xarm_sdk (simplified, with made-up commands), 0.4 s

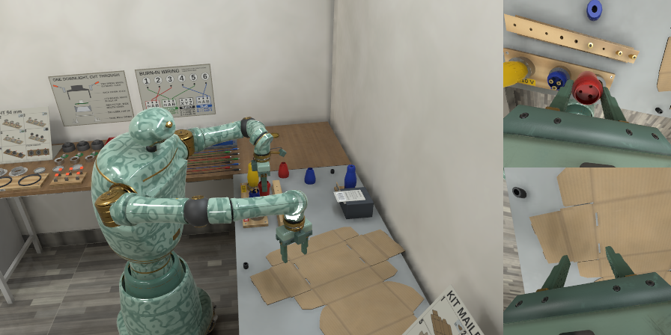R 682 -117 110, 0 0 -100, 68 73 0, 66. L 472 221 144, 0 0 -100, 39 -92 0, 50. Base. Camera 941 -1133 1045, -31 81 -49, 94 32 -6
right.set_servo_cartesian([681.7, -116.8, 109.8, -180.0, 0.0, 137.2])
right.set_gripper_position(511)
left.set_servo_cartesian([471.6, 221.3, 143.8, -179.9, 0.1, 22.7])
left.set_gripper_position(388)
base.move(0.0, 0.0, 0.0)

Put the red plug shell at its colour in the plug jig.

right.set_servo_cartesian([681.7, -116.9, 109.8, -180.0, 0.0, 137.2])
left.set_servo_cartesian([439.7, 181.4, 111.4, -180.2, 0.2, -16.2])
left.set_gripper_position(312)
base.move(-0.2, 0.0, 0.0)
